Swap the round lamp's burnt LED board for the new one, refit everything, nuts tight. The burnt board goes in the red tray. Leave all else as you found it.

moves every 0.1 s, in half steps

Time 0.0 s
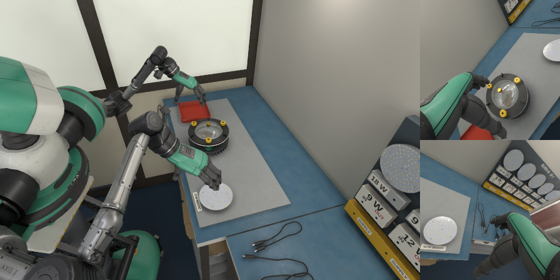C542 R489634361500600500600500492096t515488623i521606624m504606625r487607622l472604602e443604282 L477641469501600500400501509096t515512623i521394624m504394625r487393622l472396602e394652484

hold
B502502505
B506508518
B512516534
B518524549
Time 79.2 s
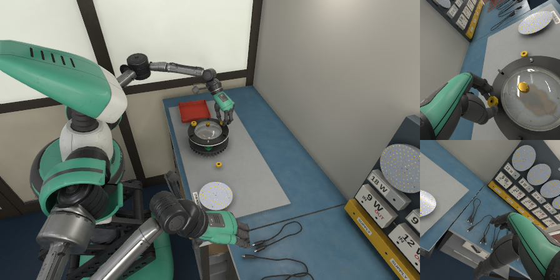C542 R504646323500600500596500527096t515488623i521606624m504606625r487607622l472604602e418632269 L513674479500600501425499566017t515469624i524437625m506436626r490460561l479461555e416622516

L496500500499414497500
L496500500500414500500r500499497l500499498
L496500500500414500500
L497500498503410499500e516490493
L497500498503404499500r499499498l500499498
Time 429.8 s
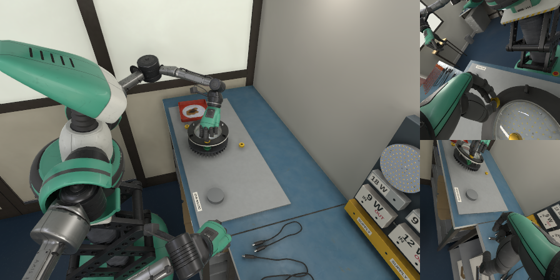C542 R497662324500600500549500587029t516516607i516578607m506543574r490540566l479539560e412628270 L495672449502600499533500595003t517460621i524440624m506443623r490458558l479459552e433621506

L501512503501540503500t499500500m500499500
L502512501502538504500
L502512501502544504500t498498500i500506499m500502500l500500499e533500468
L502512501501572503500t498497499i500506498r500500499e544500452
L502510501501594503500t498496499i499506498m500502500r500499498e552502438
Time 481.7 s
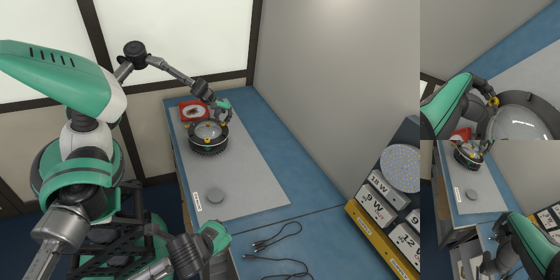C542 R497662324500600500549500587029t516516607i516578607m506543574r490540566l479539560e411628270 L513673477500600501406500467016t516467624i524437626m506436625r490459557l478458551e419607511

L496504502497574501500
L496504502499574502500t501483494m500510496r500498499
L496504502499576502500
L498504503497576501500
L498506503496576502500e504526505
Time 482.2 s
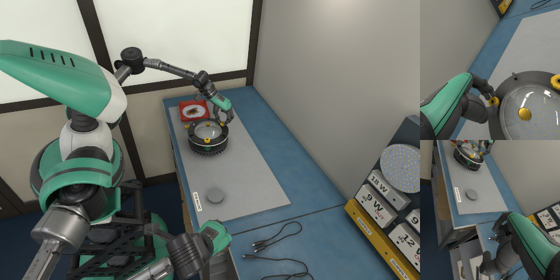C542 R497662324500600500549500587029t516516607i516578607m506543574r490540566l479539560e412628270 L513673478501600501404500529016t515467624i524437626m506436626r490457556l478458551e412616517

L498506503498576503500
L499506502498576503500
L499504502498576503500
L499504502496576502500e552520479
L499506502496576502500t500486495
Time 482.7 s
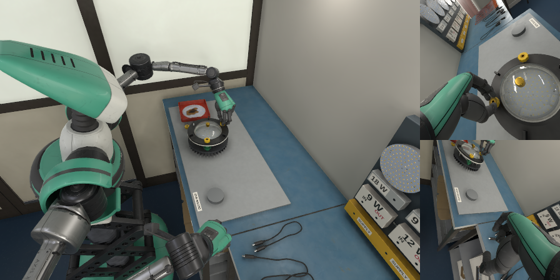C542 R497662324500600500549500587029t516516607i516578607m506543574r490540566l479539560e412628270 L513673478501600500452500588011t516463623i523438626m506437625r490457556l478458551e420622514

L499508502498578503500t501489497i499508497m499507497l500501500
L501508503499578502500e570514455
L501508503499576502500t501487496i499509497m500508497e572510447
L501508503500576504500e575508435
L501508503500574504500e569508429
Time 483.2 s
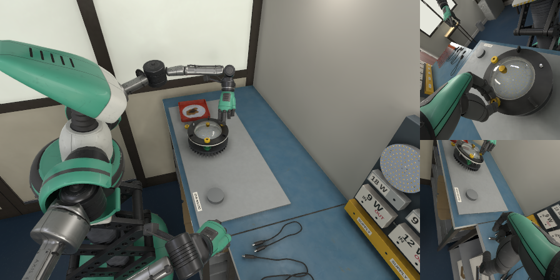C542 R497662324500600500549500587029t516516607i516578607m506543574r490540566l479539560e411628270 L513672478501600500521500598008t519463623i523440625m506438625r490457556l478459551e438624502

L499508502501556503500
L499500502500478500500
hold
hold
Lt501488495
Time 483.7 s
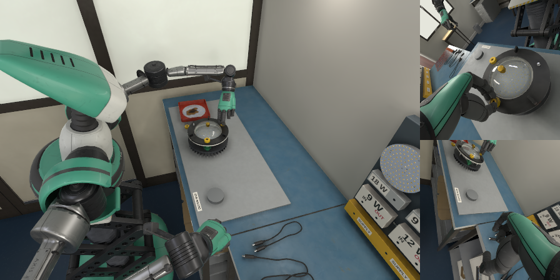C542 R497662324500600500549500587029t516516607i516578607m506543574r490540566l479539560e411628270 L513672479502600500519500598008t516462623i524440625m506437625r490457556l478459551e439625501

hold
Lt500489496i499506498m499507497r500500501
L502500501t500497498i499500499m500503498r500502504l501501502
L502496501499482502500t499508500i500493500m500496499r500504505l501502505
L502494501501436503500t499514502i500490501m500493500r500502508e446486545
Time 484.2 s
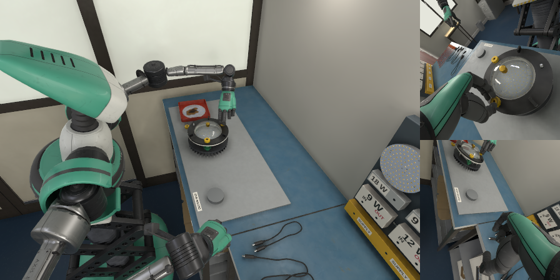C542 R497662324500600500549500587029t516516607i516578607m506543574r490540566l479539560e412628270 L514672479502600500514500599010t516463622i523439624m506437624r490459559l478460553e438625502

L500494500501396503500t499514502i500491501m500493501r500501506l500501503
L496494500499380502500l500500502e402480565
L497496498498384499500r500500502
L499498497499396497500t500501500l501500502e429466530
L501500498499406497500r500500501
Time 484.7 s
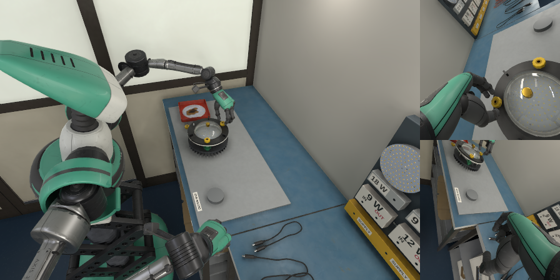C542 R497662324500600500549500587029t516516607i516578607m506543574r490540566l479539560e412628270 L513671479500600501420499560032t515477624i523430625m506430625r490460566l479461558e417618515

L501500498498412499500l500500502e466456503
L500498500498416499500l500500502
L498498499500416500500l500500501e501480494
L499502497500410500500e518512497
L503502499501402498500e538520490
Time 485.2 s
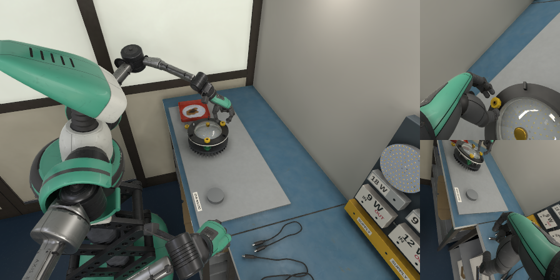C542 R497662324500600500549500587029t516516607i516578607m506543574r490540566l479539560e412628270 L513671478499600499400499492032t515477624i523430625m506430625r490460566l478461560e414612515

L503498502501394498500
L502500501502386501500
L503498499503380499500e587476438
L501500498502380501500e589480427
L500500500502380501500e587486419
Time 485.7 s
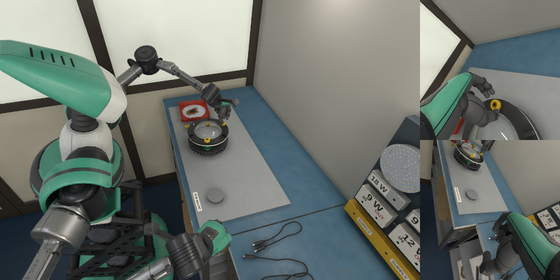C542 R497662324500600500549500587029t516516607i516578607m506543574r490540566l479539560e412628270 L514671478501600499466500406032t515477624i523430625m506430625r490460566l478461560e432609503

L498502499502378501500
L498502496502378501500e572508417
L498508496499380502500e565508413
L499506497499382502500e556516417
L499508497499384502500e547530423
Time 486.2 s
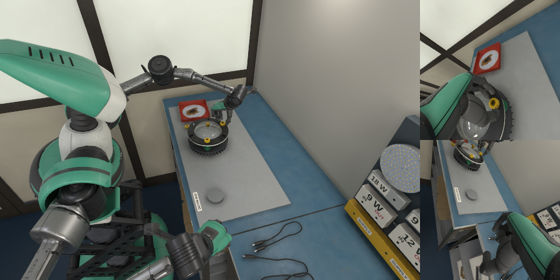C542 R497662324500600500549500587029t516516607i516578607m506543574r490540566l479539560e411628270 L514673478500600500570500429032t515477624i523430625m506430625r490460566l478461560e450611481

L498508499500404500500e536522435
L500500500501450498500
L500496500501486498500
hold
hold
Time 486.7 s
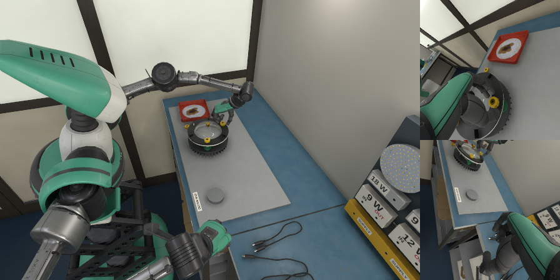C542 R497662324500600500549500587029t516516607i516578607m506543574r490540566l479539560e411628270 L514673478500600500590500456032t515477624i523430625m506430625r490460566l478461560e454614473

L500500500499502502500t500496500i500504500m500505500
L499498502499504502500t500495500
L499498502500506500500i500505500m500505500
L500498500500510500500t500496500i500505500m500505500
L500500500500534500500t500496500i500505500m500503500
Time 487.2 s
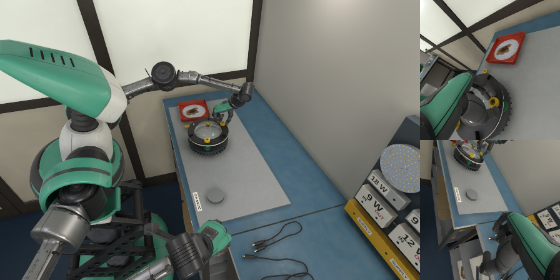C542 R497662324500600500549500587029t516516607i516578607m506543574r490540566l479539560e412628270 L514673478499600500586501449020t515471624i524436626m506435626r490460566l478461560e454614473

L501500498500560500500t500496500i500502500m500500499
L501500498500574500500t500498500m500503499e473454531
L498500499500576500500t500492497i499505498m500507497r500500498l501500498
L498500499500576500500t501485495i499509497m500510497r500500497
L501502498499576502500t500491497i499505498m500506498r500500497l501500497e465464533
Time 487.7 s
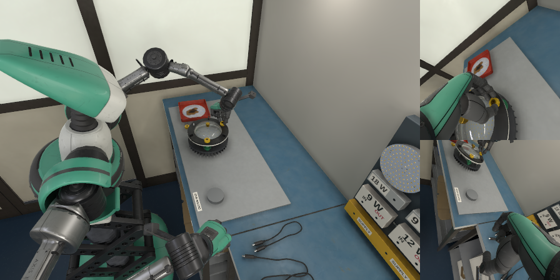C542 R497662324500600500549500587029t516516607i516578607m506543574r490540566l479539560e411628270 L513673478500600500534500406010t517464623i523440624m506438625r490460564l479461558e447603482

L498504499499576502500t499498499i500501500m500503499r500500497
L498506499499576502500t498499500m500503499l500500498e460492553
L498506499499576502500t497498499i500501500r500499498l500499498e455508564
L500506500497576501500t497497499m500504498r500499498e454518566
L500508500497576501500t497496499i500503499m500505498
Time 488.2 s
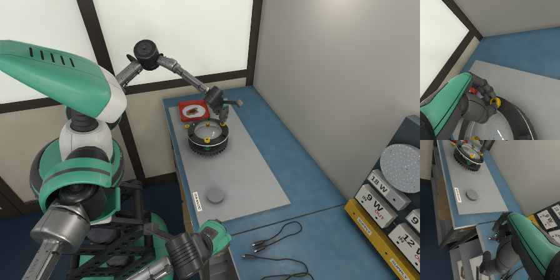C542 R497662324500600500549500587029t516516607i516578607m506543574r490540566l479539560e412628270 L513673478500600500464500407009t517464622i523440624m506439624r490459561l479460555e435601496

L500508500500576500500t499495498r500499498l500500499
L499508497499576502500t500493498i500503499m500504498
L498508499499576502500t499492498i499504499m500505498l500499498e445516547
L499508497497576501500t500492497r499499498e445526547
L499510497496576502500t500491497i499506499m500505498e450542545
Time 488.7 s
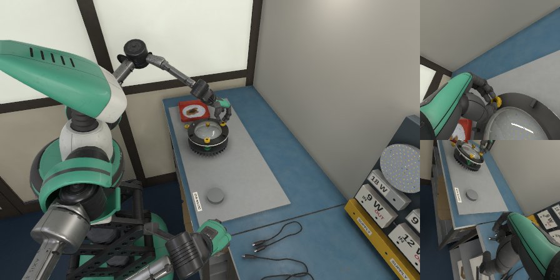C542 R497662324500600500549500587029t516516607i516578607m506543574r490540566l479539560e412628270 L512672478501600501412501452007t517462622i523439624m505441624r490458558l478459553e421605509

L500510496498578503500t500490497m500505498r500499498l500500499
L499510495499574502500t500490496i500507498
L499510495499556502500l500500499
L501500498500494500500r500499499
Lt499499500l500499499
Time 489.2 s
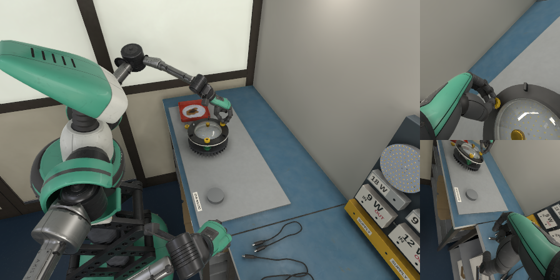C542 R497662324500600500549500587029t516516607i516578607m506543574r490540566l479539560e411628270 L513672478502600501401502485000t517453619i523442624m505445622r490457556l478459551e414611515

hold
Lt500498500i499505499m500503499
L500500504t500496499i499505499m500504499
Li499505499
Lt500497499m500501500
Lt500506502i500497501m501494502r500501502l500501501
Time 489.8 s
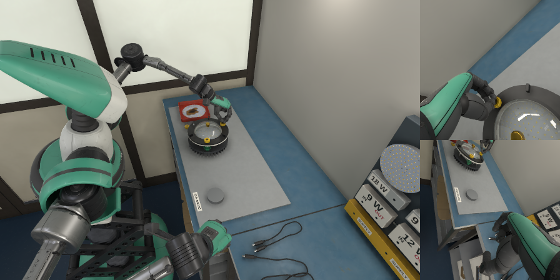C542 R497662324500600500549500587029t516516607i516578607m506543574r490540566l479539560e412628270 L513672478501600501402501483000t516454620i523445624m505448622r490457556l478458551e414611514

Lt499518504i501488501m501486503r500501505l501501504
Lt499523505i501484502m501483503r500502505l501503508
Lt499518503i501484502
Lr500500502
Li500498500m500498500r500500502l500500502
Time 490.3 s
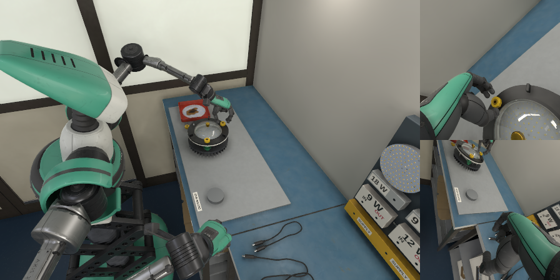C542 R497662324500600500549500587029t516516607i516578607m506543574r490540566l479539560e412628270 L513672479501600501402501483031t515475624i524428626m507430626r490459562l478461559e414611514

hold
Lt500504500r500500502
Lr500500502
L498496499500502500500t500504500i500501500
L498484499500506500500r500501501
L500478500500516500500t501504501r500501501
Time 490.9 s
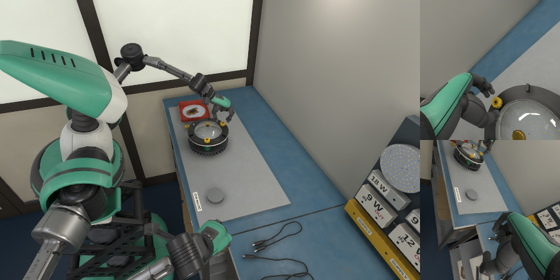C542 R497662324500600500549500587029t516516607i516578607m506543574r490540566l479539560e412628270 L513671478501600501401501485035t515479624i524429626m507429625r490459565l478461560e414611515

L500482500499532502500t501500501
L500490500499542502500t500498500e490506506
L501496503499540502500e490506506
L502496501497528501500
L500498500499514502500
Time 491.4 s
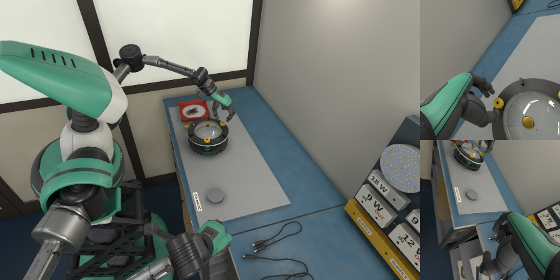C542 R497662324500600500549500587029t516516607i516578607m506543574r490540566l479539560e412629270 L513668478500600500401500515034t515478624i524429626m507429625r490460566l478461560e412612516

L500498500500504500500
hold
hold
hold
L499514497t500499500i500501500m500501500
L500528496
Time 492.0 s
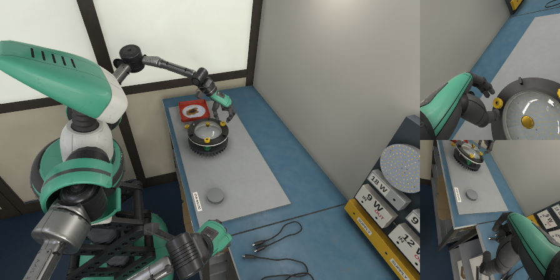C542 R497662324500600500549500587029t516516607i516578607m506543574r490540566l479539560e412629270 L513670478500600500401500517033t515477624i524429626m507429625r490460566l478461560e412613516

L500532496
L501526498
L500514500
hold
hold
Lt502499501i500504500m500503500
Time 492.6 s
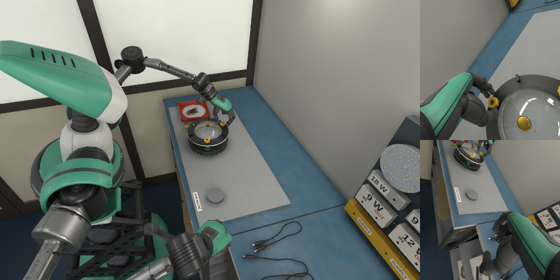C542 R497662324500600500549500587029t516516607i516578607m506543574r490540566l479539560e412629270 L513674478500600500402500517029t513475624i524430626m507430625r490460566l478461560e413615516

Lt502497501i500506500m500505500
Lt502496501i500506500m500505500
Lt502495500i500506500m500505500
Lt502500500i500506500m500505500
Lt501498499i500502499m500501499
Lt502490497i499505498m499504498r500500499l501500499
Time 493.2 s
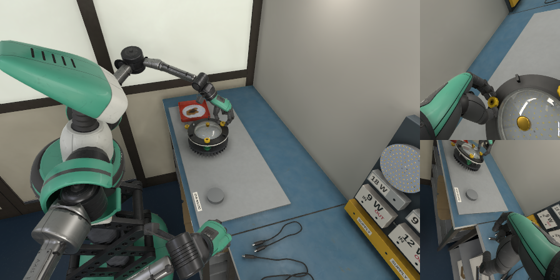C542 R497662324500600500549500587029t516516607i516578607m506543574r490540566l479539560e412629270 L513674478500600500401500517020t513472625i524437626m507436626r490460566l478461560e413615516

Lt503482495i499508497m499506497r500500497l501500497
L498500499500502500500t503477493i498511497m499509497
L500500500500512500500t503485496i499508498m500506498r500500497l501500497
L500500500500524500500r500500497l501500497
L500500500500540500500
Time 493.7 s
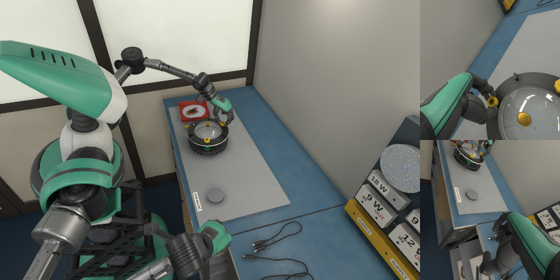C542 R497662324500600500549500587029t516516607i516578607m506543574r490540566l479539560e412629270 L513674478500600500403500523018t514470624i524437626m506437625r490460562l479461556e412616516

L500500500499552502500r500500497l500500498
L500500500499556502500t500486496l500500498e515518497
L500500500500558500500t498486496i498508497r500499497l500500498
L498500499500560500500t496484495i498509497m500505498l500499498
L498498499500500500500t494482494i498511496m500505497r499499498
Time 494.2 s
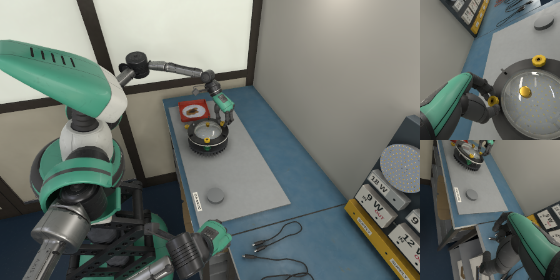C542 R497662324500600500549500587029t516516607i516578607m506543574r490540566l479539560e412628270 L513675478500600500428500569016t520469624i524436626m505439625r491459558l479460552e417621516

Lm501505498r499499499
Lt492483494l500499499
Lr500498499
hold
Lt493484495l500499500
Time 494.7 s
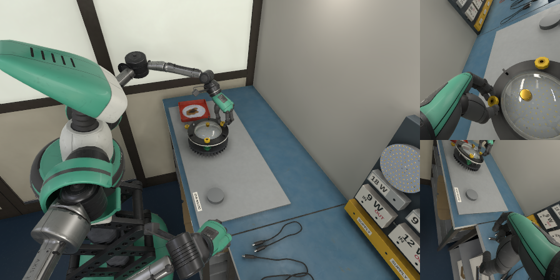C542 R497662324500600500549500587029t516516607i516578607m506543574r490540566l479539560e412628270 L513674478500600500421500561016t518469624i524437626m506438625r490458556l478459551e415620516

Lt496492498i499505499m500503499
Lt501500500i500499500m500499500r500501500l500501500
Lt500501500l500501500
Lt500501500i500499500m500498500
Lt499502500i500498500m500498500
Lt499503500i500497500m500497500
L500500500t498508500i500493500m501492500r500500503l501501502
Lt497507500m501492500r500501503l501501505
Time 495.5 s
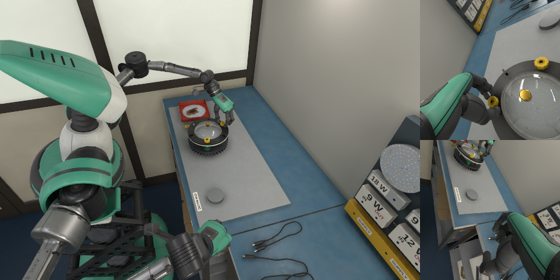C542 R497662324500600500549500587029t516516607i516578607m506543574r490540566l479539560e412628270 L513674478500600500421500561025t518473625i524432626m505434625r490458556l478459551e415620516

Lm501495500r500501507l501501504
Lm500499500
Lr500500503l500500502
Lr500500502
L500484500r500500502l500500502
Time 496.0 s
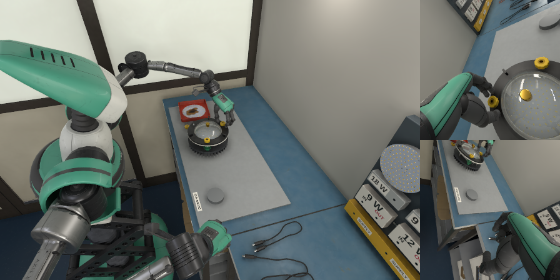C542 R497662324500600500549500587029t516516607i516578607m506543574r490540566l479539560e412628270 L513674478500600500421500561036t516479625i524427626m506428625r490459563l478461557e415620516

L500458500
L485446505500492500500r500500502l500500502e479476504
L461450515500478500500
L432466530500460500500
L404486541500444500500l501500501
